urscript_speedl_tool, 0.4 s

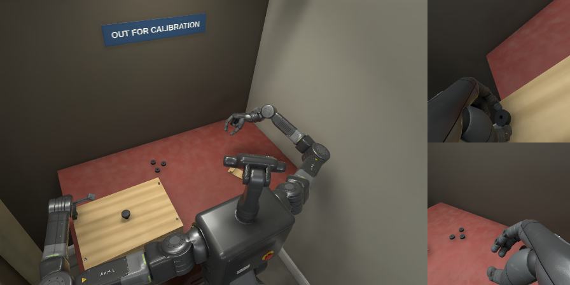R 162 934 1058, -51 76 -40, -70 -9 71, 22, tips 15 28 125, 24 66 125, 6 66 126, -10 41 66, -21 39 60. L -498 1062 621, 0 100 0, 52 0 -85, 16, tips 17 -26 124, 15 -68 125, 7 -45 69, -10 -42 61, -21 -40 55. Base. Camera 2026, 6 69 72, 100 -9 0

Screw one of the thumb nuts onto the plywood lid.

speedl(in_tool([0.000, 0.000, 0.000, 0.00, 0.00, 0.00]), a=5) # right
rq_move(196) # right
set_thumb([0.000, 0.000, 0.000]) # right
set_index([0.000, 0.000, 0.000]) # right
set_middle([0.000, 0.000, 0.000]) # right
set_ring([0.000, 0.000, 0.000]) # right
set_little([0.000, 0.000, 0.000]) # right
speedl(in_tool([0.000, 0.000, 0.000, 0.00, 0.00, 0.00]), a=5) # left
rq_move(255) # left
set_thumb([-0.008, -0.025, -0.004]) # left
set_index([0.002, 0.023, -0.003]) # left
set_middle([0.000, 0.000, 0.000]) # left
set_ring([0.000, 0.000, 0.000]) # left
set_little([0.000, 0.000, 0.000]) # left
set_base([0.000, 0.000, 0.000])
